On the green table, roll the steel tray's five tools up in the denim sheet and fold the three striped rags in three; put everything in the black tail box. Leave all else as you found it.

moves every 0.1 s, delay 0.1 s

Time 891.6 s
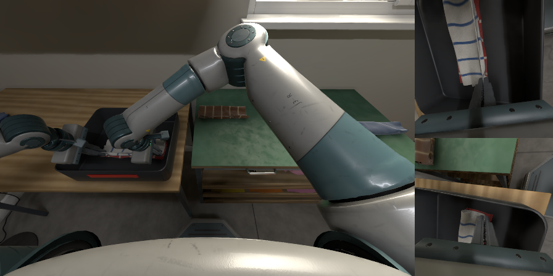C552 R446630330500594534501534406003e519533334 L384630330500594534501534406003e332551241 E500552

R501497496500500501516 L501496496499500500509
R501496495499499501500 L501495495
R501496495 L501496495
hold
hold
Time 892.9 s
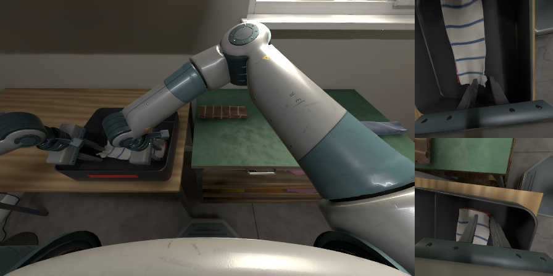C552 R446627327500596529501529404035e520532335 L384628326500596529501529404035e333551241 E500552

R503452488486500500500 L504451488486500500500
R506448497490500500503 L507447497489500500500
R510451507493500500500 L511451507492500500500
R514458514495500500500 L514457514495500500503
R514468517 L514467517e507487534
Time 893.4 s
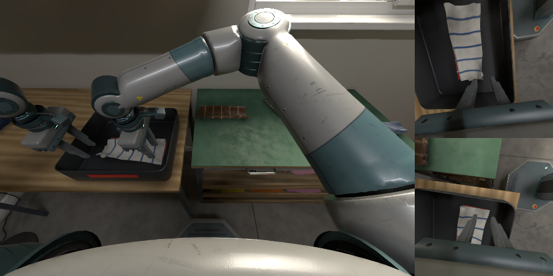C552 R447608324500599511500511401041e530525337 L386609323500599511501511401042e334548252 E500552

R513476516 L513476516498500501500e506487529
R509486509 L509485510
hold
L502496501
hold
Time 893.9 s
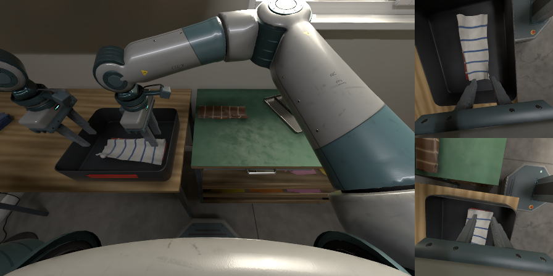C552 R451601328500600509500509400041e534522337 L390601328499600509501509400042e335544259 E500552

hold
hold
R513498504 L512498503
R525498509499500500500 L525498508
R542497516 L541497515500501499500
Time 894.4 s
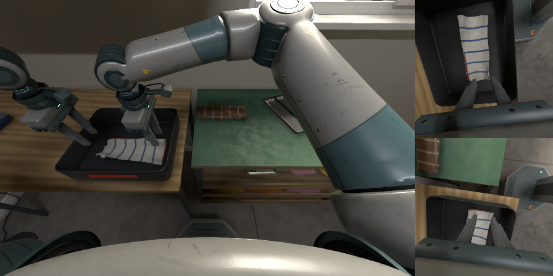C552 R453601329500600509500509400041e535522337 L391601329499600509501509400042e335544260 E500552

R554498521 L553497521499501499500
R561498525499500500500 L560497525
R563498526 L562497526
R563498528 L562498527e535486564
R562499528499500499500 L562498528
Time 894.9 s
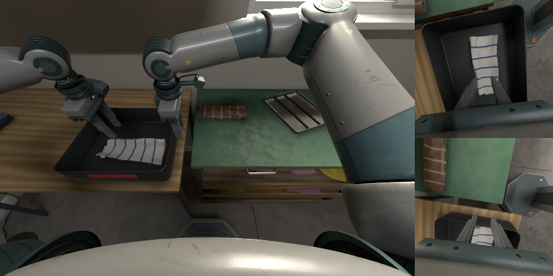C552 R474600339499600508500508400041e556523340 L412600338500600507500507400042e343540281 E500552

R561499529e559504495 L561498529
R561500531e557505493 L561498530
R562500532e557504490 L561500532
R562501534 L562501534500500499500
R562502536500500500500 L563502535
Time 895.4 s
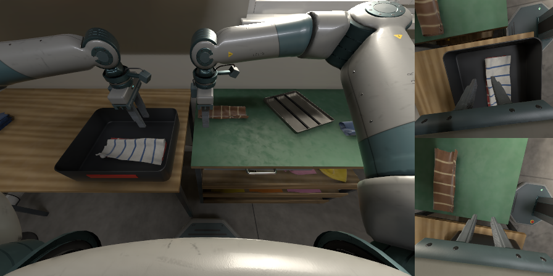C552 R499600352500600507500507400041e581524338 L437600351500600507500507400042e359535305 E500552

R562504537 L563503536
R561506538 L562505537
R560507538 L560507539e560501540
R556509538 L557508539
R553510538 L553510538501500500500
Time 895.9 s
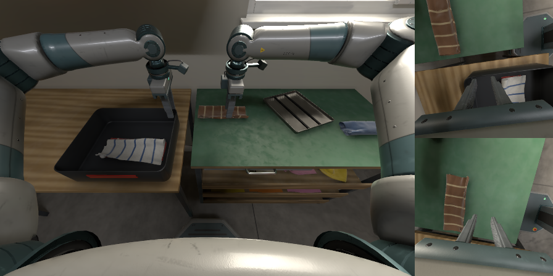C552 R523603368500600506501506400041e601529332 L461602367500600506500506400042e382535325 E500552

R548513538 L548513537
R543517537 L543518537
R538528535500500499500e507517499 L538527536500500500500
R534538534 L534537535
R529543531499500500500 L528543531
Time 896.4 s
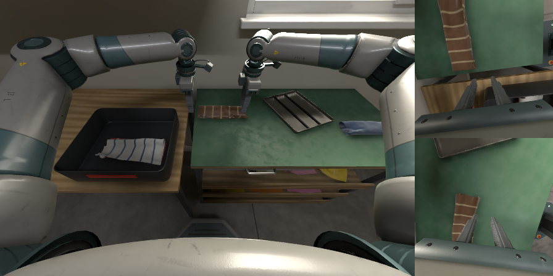C552 R542612385500600506501506400041e610536329 L481611384500600505500505400042e408540338 E500552

R524543527 L522544527
R517537520 L516538521e527525507
R512529514 L510530516501500499500e521518505
R506517508 L505518509
R503508504
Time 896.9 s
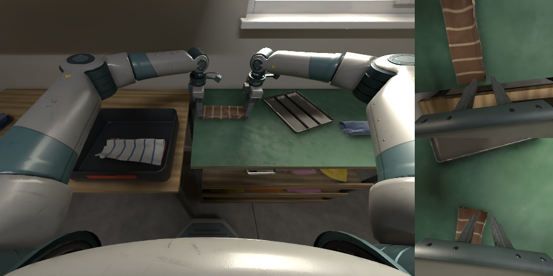C552 R549627393499600504501504400041e609544330 L488626392500600505500505400042e418549340 E500552

hold
L499500499
hold
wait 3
R497498499 L498499499
hold
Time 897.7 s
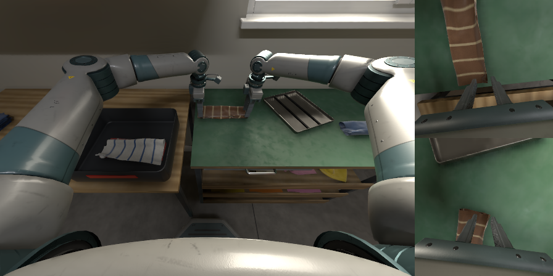C552 R550628394500600505501505400041e609546330 L489627393501600506500506400042e418550340 E500552

hold
hold
hold
R499504499 L499505499
R499509499500500499503 L498511500
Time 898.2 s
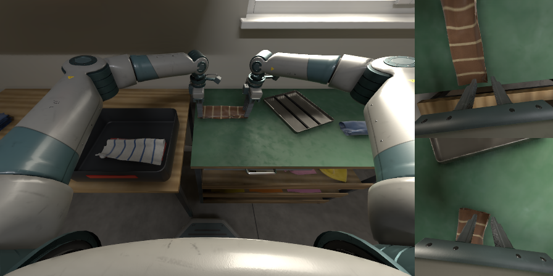C552 R549628394500600505501505400041e609546330 L488627393501600506500506400042e418550340 E500552

R499514499 L498515500499500501500
R499515499 L498516501
R499515499 L499516501
R499514498 L499515501
R499510498 L499511500
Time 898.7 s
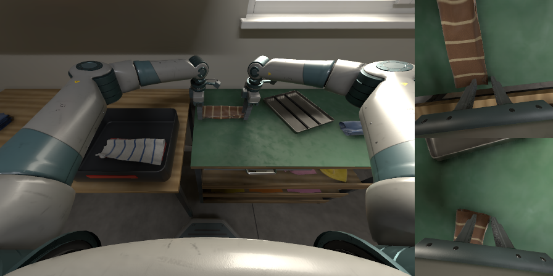C552 R549634394500600505501505400044e608548331 L488634394500600505500505400042e419553340 E500552

hold
hold
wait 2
R500500499 L499500499
R500501499
R499502500501500500495 L499501499500500500495
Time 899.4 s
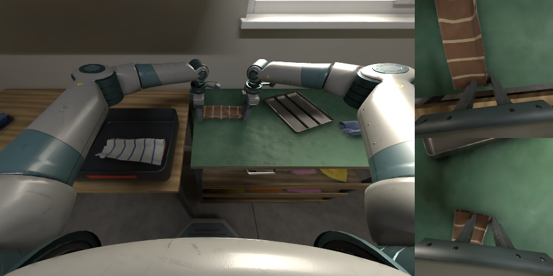C552 R549636394500600505501505400044e608550331 L488636394500600505500505400042e420555341 E500552

R499503501 L499501500
R499503501500500500494 L500501501500500500495
R500503502 L500500502
R500503502500500500496 L500500502500500500495
R500503503 L499501502
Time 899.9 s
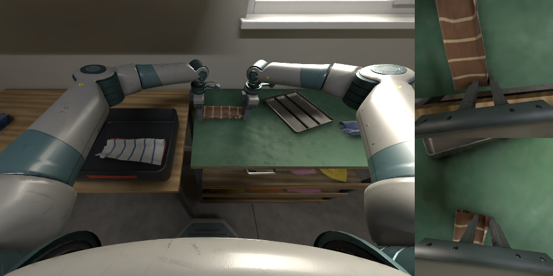C552 R549637395500600505501505400033e607551331 L488636395500600505500505400033e420556341 E500552

R500502502500500500495 L499502502500500500495
R500502503 L499502502
R500502502499500500495 L499501502500500500496
R500503503 L499502503
R500503503500500500495 L499502502500500500495
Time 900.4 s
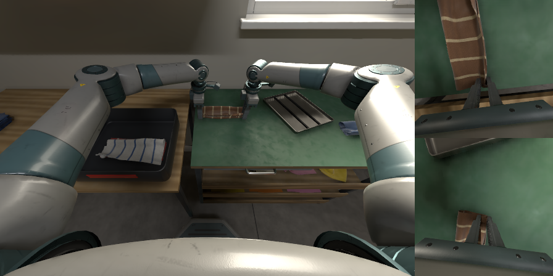C552 R549637396500600505501505400019e606551332 L488637396500600505500505400019e421556341 E500552

R500503503 L499502503
R500502503500500500493 L499502502500500500493
R500502502500500500493 L500502502500500500493
R500503502500500500494 L500503501500500500494
R500503501500500500494 L499503501500500500494
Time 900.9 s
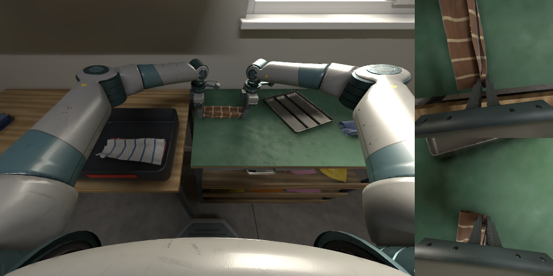C552 R549636397500600505501505400011e606551333 L488636397500600504500504400011e422556342 E500552

L499503500501500500495
hold
R500503501
hold
hold
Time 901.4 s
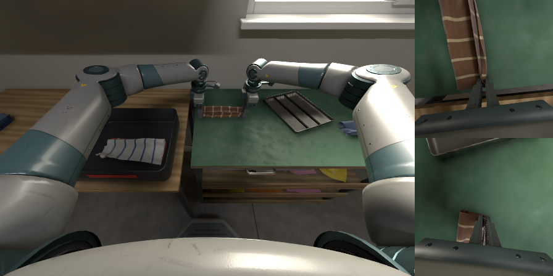C552 R549636397500600505501505400009e606551333 L488636397500600505500505400011e422556342 E500552

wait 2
R500498501 L499496502
R500492502 L499490502
R500486502 L499484503
R500482502 L499480502
R500479500501500499500 L499478501
R500479500 L500479501
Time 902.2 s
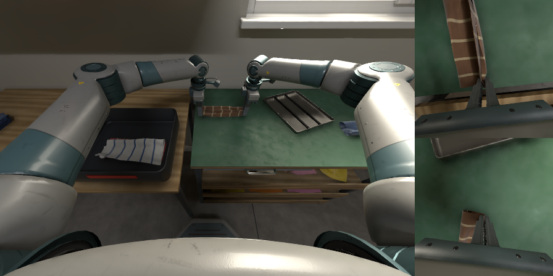C552 R549633397500600505500505400004e606549332 L487633397500600505500505400010e421554341 E500552

R500485500 L500485500
hold
hold
hold
L499499499
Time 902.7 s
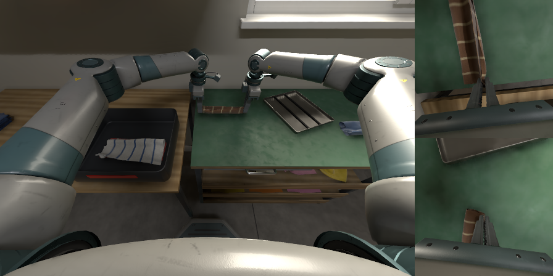C552 R549628398501600505501505400004e606546332 L488628398500600505500505400010e421551341 E500552

hold
R500493499 L499494499
R500484499501500500500 L499485499501500499500
R500471499503500500500 L499472499502500499500
R499460497504500500500 L498461498504500499500e494477499
R498454492504500500500 L497455493504500500500
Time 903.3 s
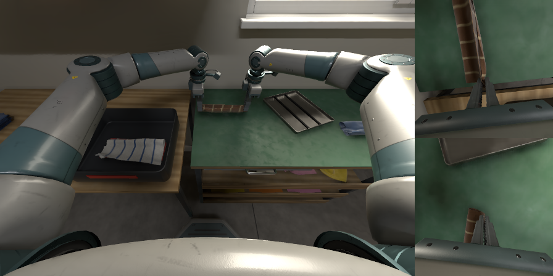C552 R549622398500600507501507400004e607542331 L488622398500600507500507400010e420547340 E500552

R497453485504500501500 L496453484504500500500
R496457477503500500500 L495458476503500500500
R496464471503500500500 L495464470503500500500
R496471470503500500500 L495471469
R497479472 L495478472501500500500
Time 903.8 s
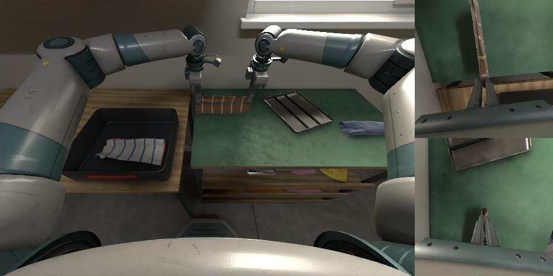C552 R548605391500599513501513401004e614534326 L486605391501599513500513401010e412537338 E500552

R497485479 L497485479
hold
hold
hold
hold
